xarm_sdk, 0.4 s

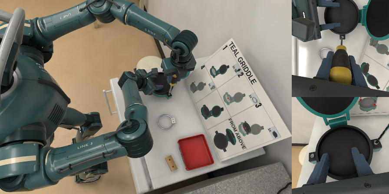R 524 91 909, 69 22 -69, 31 -95 0, 46. L 559 18 1051, 1 0 -100, 100 3 1, 29. Base. Camera 328 -354 1743, 14 41 -90, 97 -23 4
right.set_servo_cartesian([524.0, 91.4, 909.3, -180.0, -46.4, 17.9])
right.set_gripper_position(353)
left.set_servo_cartesian([559.2, 17.9, 1051.4, 179.7, 0.2, 92.0])
left.set_gripper_position(224)
base.move(0.0, 0.0, 0.0)

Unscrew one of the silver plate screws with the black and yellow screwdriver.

right.set_servo_cartesian([523.0, 90.1, 899.5, -179.9, -45.1, 17.8])
left.set_servo_cartesian([555.0, 25.9, 1050.2, 179.8, 0.0, 36.9])
left.set_gripper_position(3)
base.move(-0.1, -0.2, 0.0)
